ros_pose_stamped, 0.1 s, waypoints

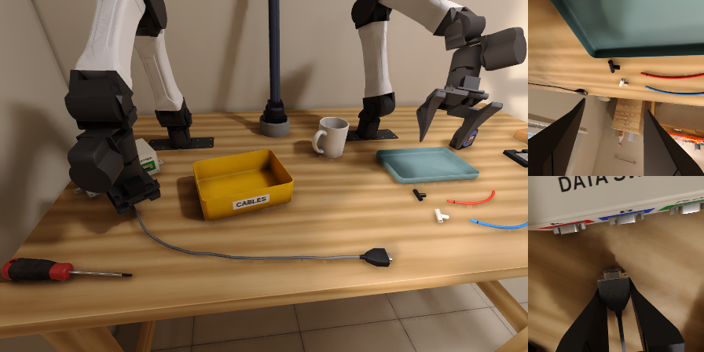R 328 -381 20, -10 -10 -99, -58 81 -2, 30. L 313 338 114, 59 -35 -73, 43 90 -7, 75. Camera 809 -144 407, -80 11 -59, 13 99 2
right_pose: {position: {x: 0.3284, y: -0.3808, z: 0.0198}, orientation: {x: 0.306, y: -0.949, z: 0.032, w: 0.064}}
right_gripper: {position: 0.0300}
left_pose: {position: {x: 0.3135, y: 0.3383, z: 0.1137}, orientation: {x: 0.195, y: 0.908, z: -0.115, w: 0.352}}
left_gripper: {position: 0.0750}

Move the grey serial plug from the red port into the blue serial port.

right_pose: {position: {x: 0.3034, y: -0.3769, z: 0.0204}, orientation: {x: 0.303, y: -0.950, z: 0.026, w: 0.068}}
right_gripper: {position: 0.0204}
